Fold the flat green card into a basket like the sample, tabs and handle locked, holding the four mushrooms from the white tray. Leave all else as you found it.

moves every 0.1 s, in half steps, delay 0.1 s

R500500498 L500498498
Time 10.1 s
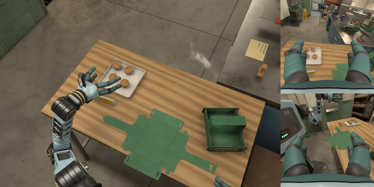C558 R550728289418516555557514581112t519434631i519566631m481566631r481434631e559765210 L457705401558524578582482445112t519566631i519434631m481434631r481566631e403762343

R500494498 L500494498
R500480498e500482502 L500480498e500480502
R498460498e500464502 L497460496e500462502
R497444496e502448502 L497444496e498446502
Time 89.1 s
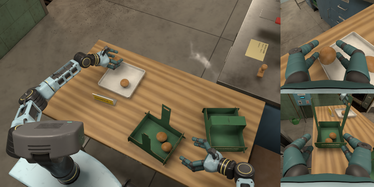C558 R541745337426540554559500581080t518452631i519548631m481548631r481452632e552694242 L458765478568554548549515414041t519529631i519471631m481470631r481531631e373734391

hold
Lr500495500
hold
L501494492500502500500
L507484479498506502500m500505499
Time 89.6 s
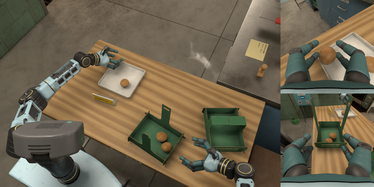C558 R541745337426540554559500581080t518452631i519548631m481548631r481452632e552694242 L458765478569554548549515414041t519529631i519471631m481470631r481530631e373734391

L518468455499512504500r500495499
L532450427497520505500
L544444399495526507500m500506499r500494499
L553446377493532509500
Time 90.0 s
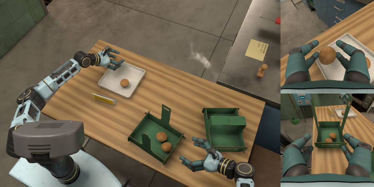C558 R541745337426540554559500581080t518452631i519548631m481548631r481452632e552694242 L461761472570556544544515411041t519529631i519471631m481470631r481530631e370732391

L557460362492536511500
L560474354492540511500r500494499e494490503
L561486350492542511500
L560492346492542511500m500507499r500493499
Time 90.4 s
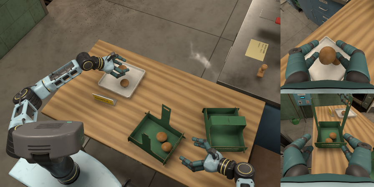C558 R541745337426540554559500581080t518452631i519548631m481548631r481452632e552694242 L470753450573562529526514404041t519529631i519471631m481470631r481530631e368731391

L558496344492542511500
L558498344490542512500m500507498
L556500344490544512500
L556500344490544512500m500507498r500493498
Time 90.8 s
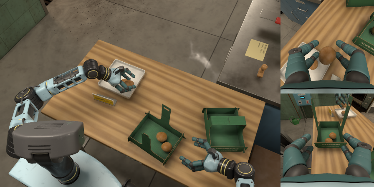C558 R541745337426540554559500581080t518452631i519548631m481548631r481452632e552694242 L480753424573567509502510401041t519529631i519471631m481470631r481530631e370731391

L554504345492544511500
L554510345492542511500m500507499e562510507
L550516347492542511500r500492499
L546520356492540511500m500508499
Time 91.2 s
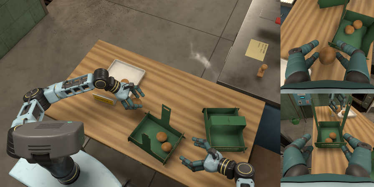C558 R541745337426540554559500581080t518452631i519548631m481548631r481452632e552694242 L489754398568572488478505403041t519529631i519471631m481471631r481529631e378733392

L537522377491534509500
L527518407493526507500
L515512439497516505500
L508506469
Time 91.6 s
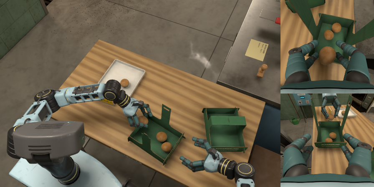C558 R541745337426540554559500581080t518452631i519548631m481548631r481452632e552694242 L496757376559575472458499409041t519529631i519471631m481471631r481529631e389735392

L500502486500504500500
Lr500492498
Lm500509499
hold
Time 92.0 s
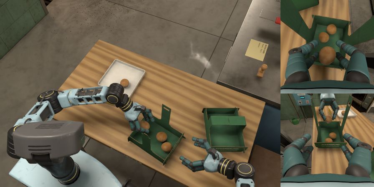C558 R541745337426540554559500581080t518452631i519548631m481548631r481452632e552694242 L497758372558576469455498411041t519529631i519471631m481471631r481529631e391736392

L500500498
L512502488500502502500
L525510476
L534526469500504502500
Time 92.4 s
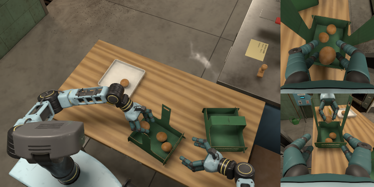C558 R541745337426540554559500581080t518452631i519548631m481548631r481452632e552694242 L498759372557576469455498411041t519529631i519471631m481471631r481529631e392736391

L532546469m500509498
L523560476500502502500r500491499
L512566486
L503564493
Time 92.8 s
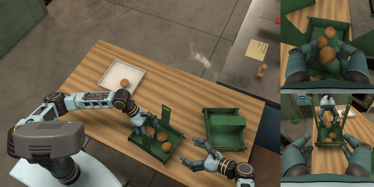C558 R541745337426540554559500581080t518452631i519548631m481548631r481452632e552694242 L503765367556577468453497412041t519529631i519471631m481471631r481529631e397738389

L500556498
L498544500
L498530498t500506500i500494500m500503499r500497499
L496516499t500509500i500491500m500498499r500502499
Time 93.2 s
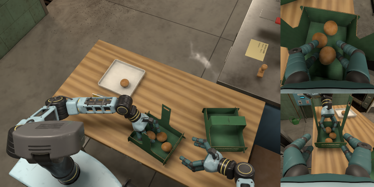C558 R541745337426540554559500581080t518452631i519548631m481548631r481452632e552694242 L504775366555577468453497412041t519529631i519471631m481471631r481529631e398742387

Lm500497499r500503499
Lm500496499r500505499
Lm500495500r500506500
Lm500494500r500506500
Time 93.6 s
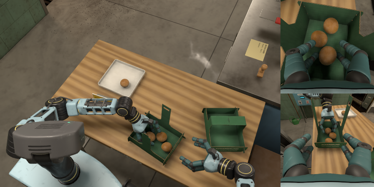C558 R541745337426540554559500581080t518452631i519548631m481548631r481452632e552694242 L504777366555577468453497412058t519537631i519463631m481468630r481532630e397743386

Lm500495501r500504501
hold
hold
hold
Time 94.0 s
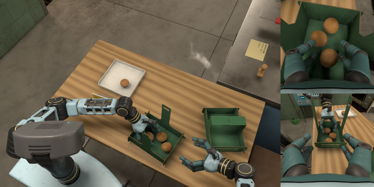C558 R541745337426540554559500581080t518452631i519548631m481548631r481452632e552694242 L504777366555577468453497412059t519538631i519463631m481463631r481537631e397743386

hold
hold
L498488500
L498476500
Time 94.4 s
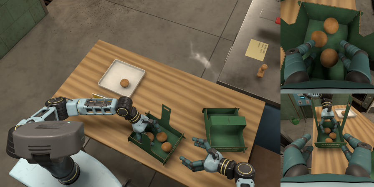C558 R541745337426540554559500581080t518452631i519548631m481548631r481452632e552694242 L504777366555577468453497412059t519538631i519463631m481462631r481538631e397743386

L498454500e504480514
L494436501e503474520
L481424511
L467420523i500499500r500501500
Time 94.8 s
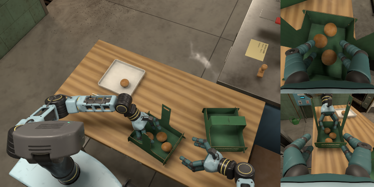C558 R541745337426540554559500581080t518452631i519548631m481548631r481452632e552694242 L504769367556577468453497412059t519538631i519463631m481462631r481538631e398740388

L444426549500494500500
L430434575500486502500
L427448606501474504500
L430458629501462506500
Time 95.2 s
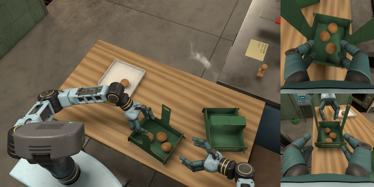C558 R541745337426540554559500581080t518452631i519548631m481548631r481452632e552694242 L495758376557577471458497409059t519538631i519462631m481462631r481538631e391735392

L437470649501450506500
L440482658503442508500
L441492662503438508500
L439502663503438510500e466472505
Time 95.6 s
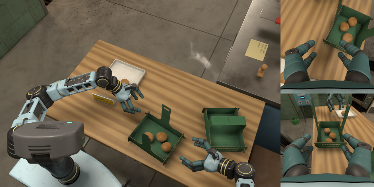C558 R541745337426540554559500581080t518452631i519548631m481548631r481452632e552694242 L486753401560579488485497401059t519538631i519462631m481462631r481538631e381731394

L439514661503438508500
L438526657503440508500
L439546648503442508500
L443558634503448508500
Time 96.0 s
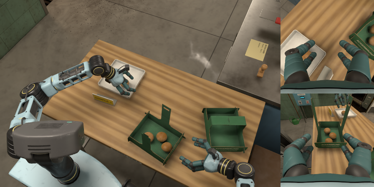C558 R541745337426540554559500581080t518452631i519548631m481548631r481452632e552694242 L476755428556582509519498402059t519538631i519462631m481462631r481538631e376727395

L455558604503460506500
L466548572503470506500
L479532539
hold
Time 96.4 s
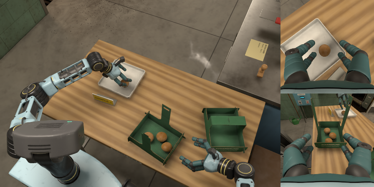C558 R541745337426540554559500581080t518452631i519548631m481548631r481452632e552694242 L469764445550584521541499409060t519538631i519462631m481462631r481538631e376728394

L495506505
hold
hold
L502508502
L507520503
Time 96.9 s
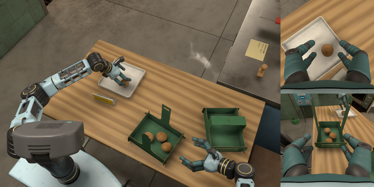C558 R541745337426540554559500581080t518452631i519548631m481548631r481452632e552694242 L468766447549584523542500409060t519538631i519462631m481462631r481538631e376728394

L509532505
L511540504
L509542505
L507538503
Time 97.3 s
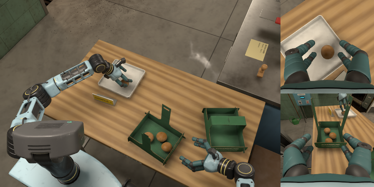C558 R541745337426540554559500581080t518452631i519548631m481548631r481452632e552694242 L470770448549584523542500409060t519538631i519462631m481462631r481538631e378730394

L504532501
L502524500
hold
L498506498
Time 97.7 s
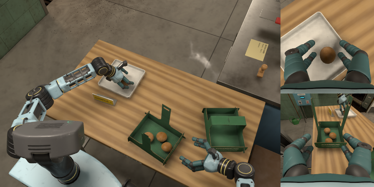C558 R541745337426540554559500581080t518452631i519548631m481548631r481452632e552694242 L471776448549584523542500409060t519538631i519462631m481462631r481538631e380732393

hold
Lt500494500i500506500m500506500r500494500
Lt500497500i500504500m500504500r500496500
Lt500488498i500518497m500518497r500482497
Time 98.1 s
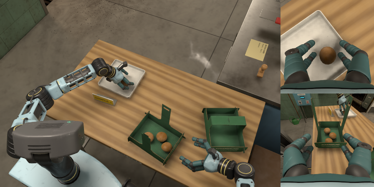C558 R541745337426540554559500581080t518452631i519548631m481548631r481452632e552694242 L471777448549584523542500409058t519537631i519463631m481463631r481538631e380732393

Lt500495500i500505500m500505500r500495500
Lt500495500i500505500m500505500r500495500
Lt500497500i500505500m500508499r500492499
Lt500487497i500520495m500523494r500477494
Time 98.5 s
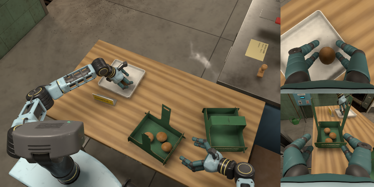C558 R541745337426540554559500581080t518452631i519548631m481548631r481452632e552694242 L471777448549584523542500409040t519529631i519472630m481470631r481531631e380732393

Lt500480493i500532488m500534487r500465487
L498496498t500485495i500523491m500530489r500470489
L498488498t500509503i500486504m500502500r500498500
L498476498
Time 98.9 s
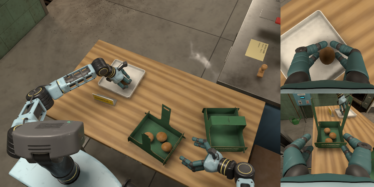C558 R541745337426540554559500581080t518452631i519548631m481548631r481452632e552694242 L471777448549584523542500409000t519512626i519497623m481473631r481527631e380732393

L498458498e497482508
L498446498r500497500e496476511
L498448498r500496500
L498456498m500504500r500495500
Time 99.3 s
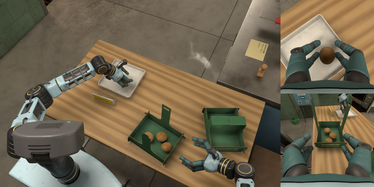C558 R541745337426540554559500581080t518452631i519548631m481548631r481452632e552694242 L471771448549584523543500410035t519526631i519475631m481471631r481529631e380730394

L498472500
Lm500505500r500494499
L498494498m500506499
Lr500494499
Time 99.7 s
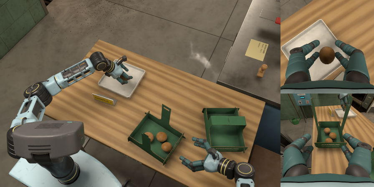C558 R541745337426540554559500581080t518452631i519548631m481548631r481452632e552694242 L471766448549584523542500409037t519527631i519474631m481470632r481529632e380728395

Lm500507499r500493499
Lr500493498
L499494494500502500500m500508498
L504482483500506500500r500492498
L513464464500514502500m500509498
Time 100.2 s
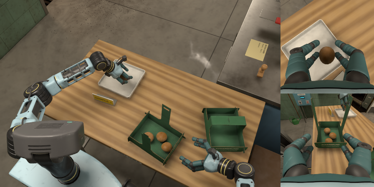C558 R541745337426540554559500581080t518452631i519548631m481548631r481452632e552694242 L471766448549584523542500409037t519527631i519474631m481471632r481529631e379728395

L521444438501526504500r500491498
L532438413501536508500m500509498
L540442389501546510500
L546458370502554512500m500510498r500491498
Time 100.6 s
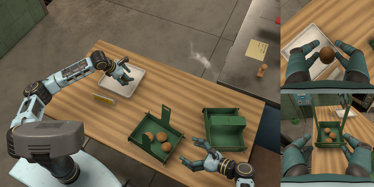C558 R541745337426540554559500581080t518452631i519548631m481548631r481452632e552694242 L475758439550585517531501405037t519527631i519474631m481471632r481528631e380726396

L548474360500560512500r500490498
L549488353500562512500
L549494351500562512500m500511497e553496504
L547502350500564512500r500489498
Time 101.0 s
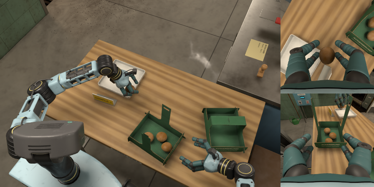C558 R541745337426540554559500581080t518452631i519548631m481548631r481452632e552694242 L483753417547588503499504400037t519527631i519474631m481471631r481528631e385725397

L545508350500564512500
L543518354500562512500m500511497
L539526365500558512500m500512497r500488497
L532530386499550510500
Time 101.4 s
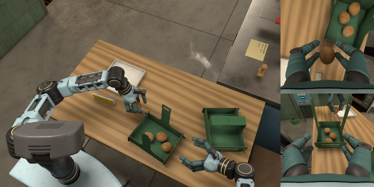C558 R541745337426540554559500581080t518452631i519548631m481548631r481452632e552694242 L490754392539591488464503407037t519527631i519474631m481472631r481528631e395725397

L522526414499538508500
L512518446499524504500r500487497
L504510471
Lm500513497
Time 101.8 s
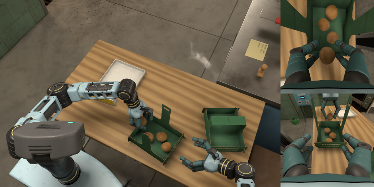C558 R541745337426540554559500581080t518452631i519548631m481548631r481452632e552694242 L495759376530593480443501418037t519527631i519474631m481472631r481528631e405727394

Lr500487497
hold
Lr500486497
L500498500
L505498507493502497500
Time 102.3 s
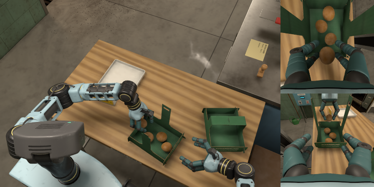C558 R541745337426540554559500581080t518452631i519548631m481548631r481452632e552694242 L495760374529593479441500419037t519527631i519474631m481472631r481528631e405727394

L512500514487504492500m500514498r500486497
L520518513484504490500r500485497
L522538509487502492500m500514497
L517558504m500515497
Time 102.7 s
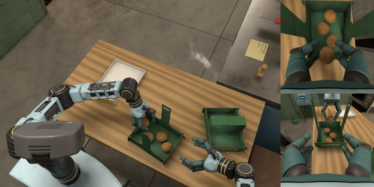C558 R541745337426540554559500581080t518452631i519548631m481548631r481452632e552694242 L498761376532591472439497421037t519527631i519474631m481472632r481527631e405728393

L508570499m500515496r500485496
L502570498500500498500
L498564498m500516496
L496548499
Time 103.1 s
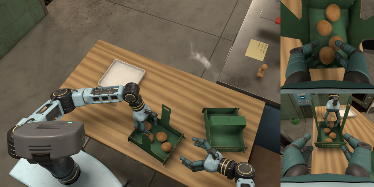C558 R541745337426540554559500581080t518452631i519548631m481548631r481452632e552694242 L500772376533589470439495421037t519527631i519474631m481472632r481527631e406733391

L496532499t500506500i500494500m500510497r500491497
L496520499t500510500i500490500m500505497r500496498
Lt500512500i500491500m500504497r500497498
Lt499511501m500502498r500498499
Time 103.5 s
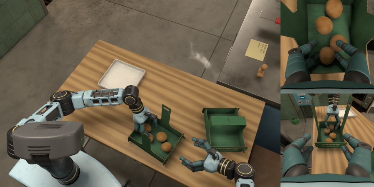C558 R541745336426540554559500581080t518452631i519548631m481548631r481452632e552694242 L500776376534589469439495421046t519530630i519468631m481472631r481528631e405735390

Lt499510501m500501499r500499499
Lt499508501m500500499r500500499
Lt499507501m500499500r500502500
Lm500498500r500502500
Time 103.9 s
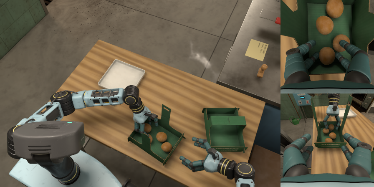C558 R541745337426540554559500581080t518452631i519548631m481548631r481452632e552694242 L500777376533589469439495421057t519538631i519464631m481470630r481530630e405736390

Lt498504501m500497501r500503500
Lt498502501m500496501r500504501
Lm500495501r500504501
Lt499500501
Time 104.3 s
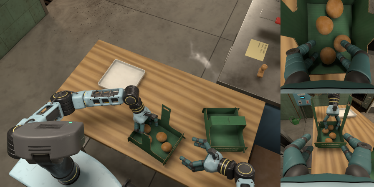C558 R541745337426540554559500581080t518452631i519548631m481548631r481452632e552694242 L500777376533589469439495421060t519540631i519464631m481467631r481533631e405736390

Lt499499500r500502500
hold
Lt499498500
R490500501t500508494i500491490m500490490r500508491 L498502500
R477500505500500502500t500512487i500488487m500488487r500511488 L498492500t499497500e501490506
R455502511503500504500t500516484i500483483m500483483r500515485 L498472500t499510500i500488500m500487500r500512500
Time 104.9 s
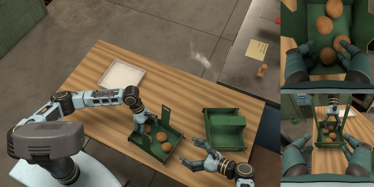C558 R540745337426540554559500581077t518454630i519546630m481546630r481453631e552694242 L500777376533589469439495421058t518539631i519464631m481465631r481536631e405736390

R430504516503500506500t500514485i500486486m500486486r500515485 L496448501t499513500
R408504520505500505500t500510489i500489489m500489489r500512488 L492424499502500498500t500511500i500489500m500489500r500511500
R396506519505500505500t500508493i500492493m500492493r500509491 L486412498499500496500t501503500
R391506518505500507500t500502499i500497498m500497498r500502499 L473412492495500491500
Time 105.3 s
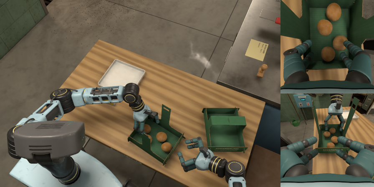C558 R531746340425538555559500581040t519472613i519528613m481528613r481471614e552694242 L500770376533589470439496421079t517549631i519454631m481454631r481546631e405732391

R389508518505500507500t500507497i500490495m500490495r500510495 L457416482487500482500
R392508520505500507500t500502499i500498499m500498499r500502499 L441424468482500472500
R400506523505500505500t500507495i500490494m500491494r500510493 L429430458477498467500t500499500
R420502522t500499501i500502501m500503501r500498500 L426434448474498461500
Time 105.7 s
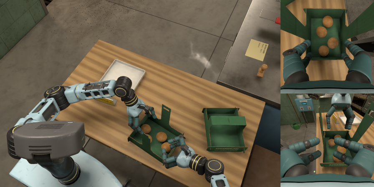C558 R513747343424533556559500581026t519478609i519521609m481521609r481479609e553697243 L494756374541584465439497421080t518549631i519452631m481452631r481548631e398731394

R446500518t500498501i500503501m500503501 L431436441472498460500
R469500511i500505502 L442438434472500460500e401524474
R485500506 L455438424472500460500
L464438416472500460500
